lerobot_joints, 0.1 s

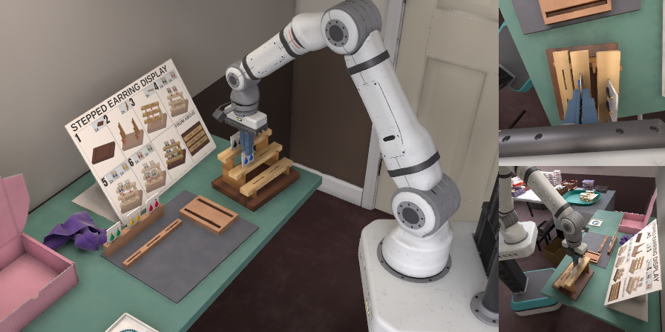R joints 41 29 103 0 50 -91, 452 -338 137, -3 3 -100, 76 -64 -4, 2. Torso joints 482. Base. Camera 387 1021 1111, 4 -80 -60, -100 -4 -1
{"j1.pos": 40.8, "j2.pos": 29.3, "j3.pos": 103.1, "j4.pos": -0.1, "j5.pos": 50.0, "j6.pos": -90.7, "grip.pos": 1, "t1.pos": 481.7, "forward.pos": 0.0, "left.pos": 0.0, "turn_left.pos": 0.0}

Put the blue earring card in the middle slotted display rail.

{"j1.pos": 40.8, "j2.pos": 29.4, "j3.pos": 103.1, "j4.pos": -0.2, "j5.pos": 50.0, "j6.pos": -90.6, "grip.pos": 0, "t1.pos": 481.6, "forward.pos": -0.2, "left.pos": 0.0, "turn_left.pos": 0.0}
